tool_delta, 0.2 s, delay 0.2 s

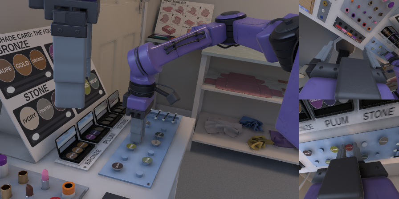R 7 388 706, 0 100 0, 26 0 97, 25. L -76 115 329, 0 100 0, -13 0 99, 94. Base. Camera 409, 4 37 93, 99 -10 0

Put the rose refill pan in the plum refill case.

R532503478500500501497 L500500500 B500500500
